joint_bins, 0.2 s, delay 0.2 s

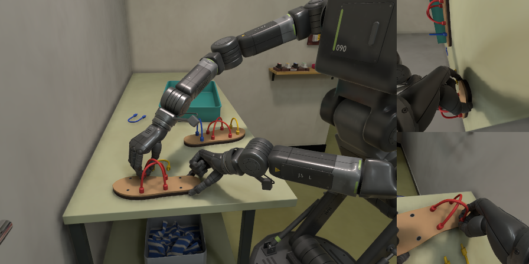R joints 67 20 -92 58 55 -29 29, 636 -76 30, 11 5 -99, 89 44 12, 0, tips 15 44 122, 21 65 126, 4 49 125, -13 51 122, -27 53 109. L joints 35 22 -61 83 50 -26 -74, 521 -12 12, 76 -13 -64, 17 99 0, 38, tips 15 -12 124, 15 -85 126, 7 -45 62, -10 -43 56, -22 -41 51. Torso joints 377. Base. Camera 687 567 454, -28 -86 -42, -95 30 1

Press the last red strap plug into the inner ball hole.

128 130 129 131 126 129 130 0 128 130 127 128 127 128 128 128 128 128 128 128 128 128 128 128 128 128 129 127 128 128 60 128 128 128 128 128 128 128 128 128 128 128 128 128 128 128 128 128 128 128
